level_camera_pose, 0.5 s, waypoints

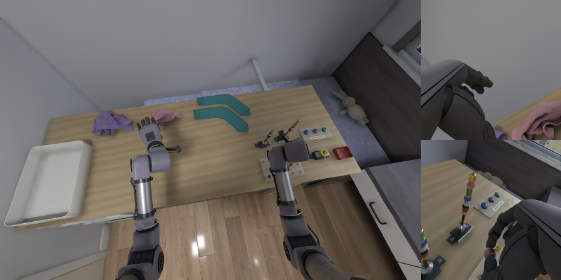R 367 699 298, -12 96 23, 92 3 39, 4, tips 14 32 108, 22 57 110, 5 45 63, -12 43 56, -28 40 51. L -262 655 356, -30 82 49, 31 57 -76, 96, tips 15 12 123, 26 -105 124, 5 -106 125, -16 -106 122, -40 -102 103. Base. Camera 1673, 0 90 43, 100 0 0
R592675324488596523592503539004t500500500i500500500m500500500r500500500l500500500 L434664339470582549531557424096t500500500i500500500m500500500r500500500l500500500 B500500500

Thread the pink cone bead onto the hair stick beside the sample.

R580666342496597526600502507001t502507497i499494497r500499501 L435664339470582549531557424096
